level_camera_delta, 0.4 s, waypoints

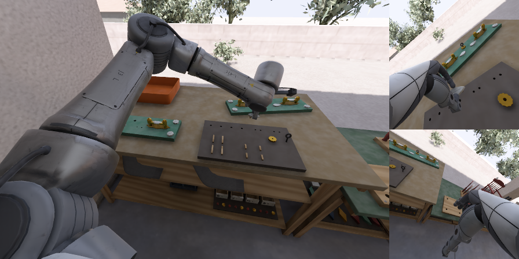R 612 227 82, 0 100 0, 49 0 87, 104, tips 9 -10 133, 25 112 135, 7 113 135, -11 113 131. L 256 373 566, 1 100 1, -18 1 -98, 8, tips 17 -34 122, 18 -67 124, 7 -49 68, -11 -47 60. Base. Head 29 39. Camera 481, 0 63 78, 100 0 0

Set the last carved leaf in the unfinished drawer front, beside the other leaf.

R500500500500500500500 L351500508500499500492t500495498i501506497m500500500r500500500 E499500
